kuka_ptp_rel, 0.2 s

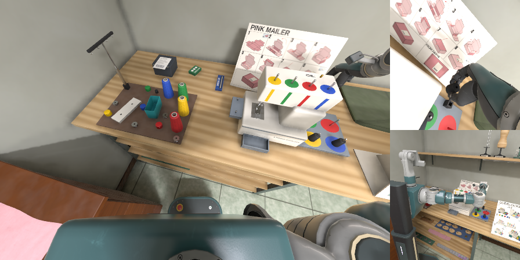R joints 83 80 -78 74 84 -58 5, 559 -562 157, 0 0 -100, 98 -18 0, 19, tips 15 28 124, 24 61 125, 6 63 125, -10 43 56, -22 41 51. Torso joints 636. Base. Head 0 59. Camera 121 -6 542, 52 0 -86, 0 -100 0

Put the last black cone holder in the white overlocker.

PTP_REL {A1 -2.46, A2 4.70, A3 -0.22, A4 1.01, A5 1.22, A6 2.62, A7 -0.68}
GRIP(3.9)
